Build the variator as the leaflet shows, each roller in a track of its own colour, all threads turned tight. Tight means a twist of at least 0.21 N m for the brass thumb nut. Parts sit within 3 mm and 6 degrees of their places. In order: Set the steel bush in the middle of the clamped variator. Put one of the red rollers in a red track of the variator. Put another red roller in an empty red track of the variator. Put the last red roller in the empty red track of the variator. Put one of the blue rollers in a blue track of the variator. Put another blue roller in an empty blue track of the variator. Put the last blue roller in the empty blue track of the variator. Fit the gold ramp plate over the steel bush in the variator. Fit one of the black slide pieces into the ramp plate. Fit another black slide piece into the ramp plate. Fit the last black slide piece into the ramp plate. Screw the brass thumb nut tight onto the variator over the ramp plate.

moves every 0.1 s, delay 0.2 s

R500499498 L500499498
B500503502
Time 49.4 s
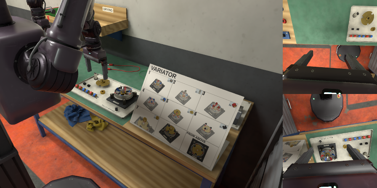C534 R445619458500600500424500565110e466504396 L360603527500600500576500435110e310519472

B500512507
B499524513
B498534519
B498542523
R496500501 B498548527
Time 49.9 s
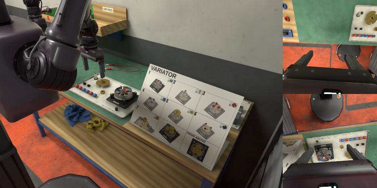C534 R439619463499600500423499563110e462504401 L352602529499600500577500437110e305519473

B498550528
B498549527
B498545525
B498538522
B498530517
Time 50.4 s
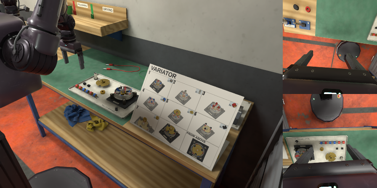C534 R408619485500600500416500555110e439504424 L314603542500600499584499445110e275519480

B499520511
hold
hold
hold
hold
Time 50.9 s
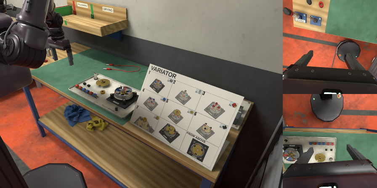C534 R394619493500600500414500551110e426504435 L298603545500600500586499449110e259518482

hold
hold
hold
hold
hold
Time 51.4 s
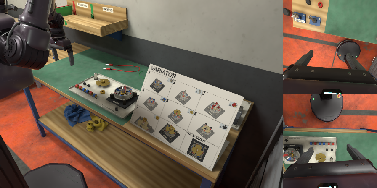C534 R394619493500600500414500551110e426504435 L298603545500600499586500449110e260519482

hold
R503503503500505500500
R506507509500512500500
R508509512500523500500
R509509513500533500460
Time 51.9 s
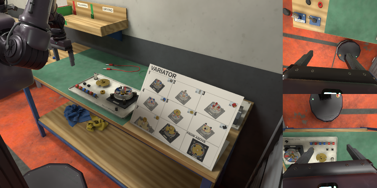C534 R396620494500600500417500556110e426505436 L299603545500600500586500449110e260518482

R509508512501540500460
R509507511501543500460
R509507511500543500500
R509508512500543500460
R508508512500544500460
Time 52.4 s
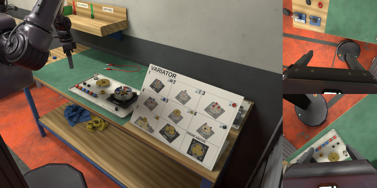C534 R400625501500600500472500596099e432512443 L299603545500600500586500449110e259519482

R508508512500544500460
R509507511500543499469
R509507511501543499500e504515510
R508507512501544500500
R508508512500544500500
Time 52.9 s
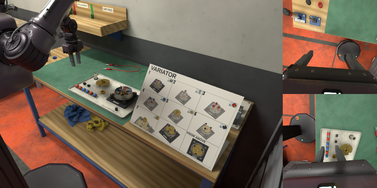C534 R405629509500600499552500585032e438522449 L299603545500600500586500449110e259519482

R509508512500543500500
R509508512501543499500
R509507511501544499500
R508507511500544500500
R508508511500543500500
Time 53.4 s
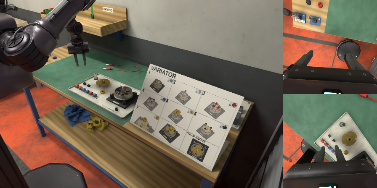C534 R410634516500600500598500518032e441532454 L299603545500600500586500449110e259519482

R508508512501543500500
R509508512501544500500
R509508511500544500500e496517509
R508509511500543500500
R508508511500543499500
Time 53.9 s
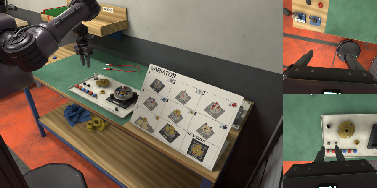C534 R414639523500600500579500439032e443543458 L299603545500600500586500449110e259519482

R508509511500543500500
R508509511500544500500
R508509510500544499500e490516508
R507510510501542500500e488511508
R508511510501538500500e487513508
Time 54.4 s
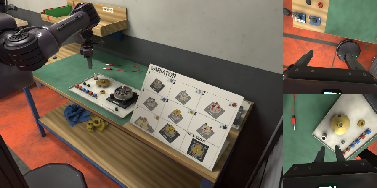C534 R419644530500600499507499400032e441553462 L299603545500600500586500449110e259518482

R508512510500533500500
R506513507500522500500
R504512504501512500500
R502506501
hold
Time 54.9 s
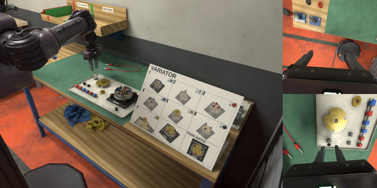C534 R422651536500600500451499413032e436560465 L299603545500600500586500449110e259519482

R500499498
hold
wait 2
R500499497
hold
R501498497
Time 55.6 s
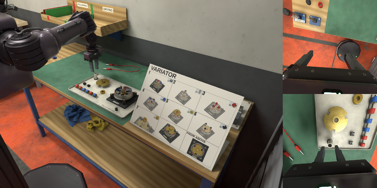C534 R422652537500600500449500414032e435561466 L299603545500600500586500449110e259519482

hold
hold
hold
R500507498
R500514499
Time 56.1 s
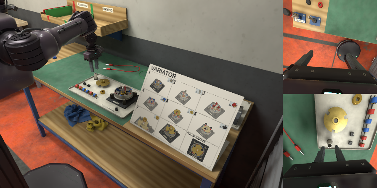C534 R423652536500600500449500414032e436561465 L299603545500600500586500449110e259519482

R500516499
R500513498500500500500
R500507498
hold
hold
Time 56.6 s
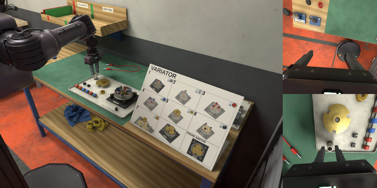C534 R423659536500600500449500414032e434565466 L299603545500600500586500449110e259519482

R500499498500500500468
hold
hold
hold
hold
hold
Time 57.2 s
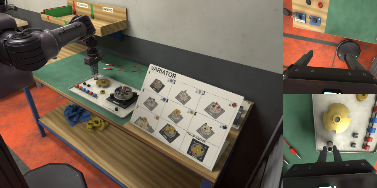C534 R422659537500600500449500414020e434566466 L299603545500600500586500449110e259519482

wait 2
R501491497
R503481495500499500500
R512474485500494500500
R521471473500488500500
R531472463500482500500
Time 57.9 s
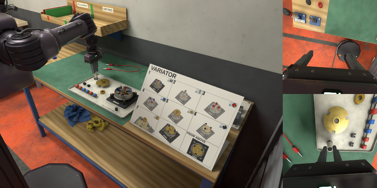C534 R423654535500600500451500413019e436563466 L299603545500600500586500449110e259519482

R537476456500476500500e542474466
R539479453499474501500e538475462
R539481453499474500500e534478458
R539484453500474500500e530482457
R539486452500474500500
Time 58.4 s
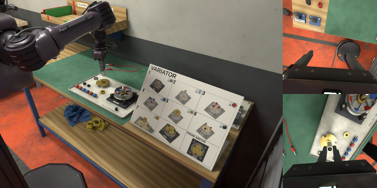C534 R442641514500600500489500401019e459549448 L299603545500600500586500449110e259519482

R540488452499474500500
R541490452499475500500
R537493456500478500500
R532497462500483500500e509497464
R522502474499490500500
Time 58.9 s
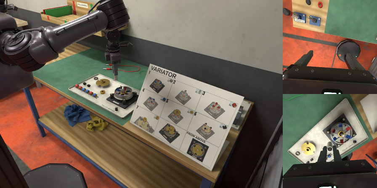C534 R464634489500600500537500407019e474542421 L299603545500600500586500449110e259518482

R513506485500496500500
R505505493
R501501497
hold
hold
